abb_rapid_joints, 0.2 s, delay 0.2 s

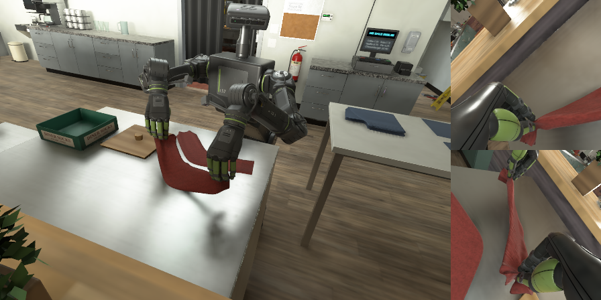R joints 83 13 -60 77 65 -82 15, 574 20 92, -3 -4 -100, 74 67 -5, 0, tips 14 39 126, 19 51 126, 4 50 125, -12 47 122, -28 49 110. L joints 72 32 -37 74 39 -92 26, 649 289 94, 0 2 -100, -99 -13 0, 0, tips 16 -40 126, 22 -53 126, 4 -50 126, -13 -47 122, -28 -49 109. Torso joints 317. Base. Camera 1086 555 491, -74 -42 -52, -53 85 7
T_ROB_R: MoveAbsJ [82.5,12.9,-60.2,76.8,65.4,-82.1,15.0], vmax, fine, tool0;
T_ROB_R: g_MoveTo 0.0;
T_ROB_R: Set_thumb [13.9,38.6,125.5];
T_ROB_R: Set_index [18.8,51.1,125.6];
T_ROB_R: Set_middle [4.2,50.0,125.1];
T_ROB_R: Set_ring [-12.5,46.6,122.0];
T_ROB_R: Set_little [-28.0,48.6,109.5];
T_ROB_L: MoveAbsJ [72.1,31.9,-37.2,74.3,38.9,-91.8,25.7], vmax, fine, tool0;
T_ROB_L: g_MoveTo 0.0;
T_ROB_L: Set_thumb [15.5,-40.3,125.6];
T_ROB_L: Set_index [22.2,-52.9,126.2];
T_ROB_L: Set_middle [4.0,-49.9,126.5];
T_ROB_L: Set_ring [-12.5,-47.1,122.0];
T_ROB_L: Set_little [-27.7,-48.8,109.4];
Set_torso [317.1];
Set_base [0.0,0.0,0.0];

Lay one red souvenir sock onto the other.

T_ROB_R: MoveAbsJ [83.1,16.3,-61.2,85.2,72.5,-91.3,14.7], vmax, fine, tool0;
T_ROB_R: g_MoveTo 0.1;
T_ROB_R: Set_thumb [17.0,62.5,116.8];
T_ROB_R: Set_index [19.3,37.6,120.8];
T_ROB_R: Set_middle [4.8,45.6,122.2];
T_ROB_R: Set_ring [-12.5,47.4,122.0];
T_ROB_R: Set_little [-27.9,48.6,109.5];
T_ROB_L: MoveAbsJ [63.8,38.6,-34.6,99.1,39.2,-104.7,41.8], vmax, fine, tool0;
T_ROB_L: Set_thumb [17.1,-63.5,116.3];
T_ROB_L: Set_index [20.2,-40.9,121.5];
T_ROB_L: Set_middle [4.7,-42.8,122.6];
T_ROB_L: Set_ring [-12.5,-47.4,122.0];
T_ROB_L: Set_little [-27.5,-49.6,109.3];
Set_base [0.0,-0.1,0.0];
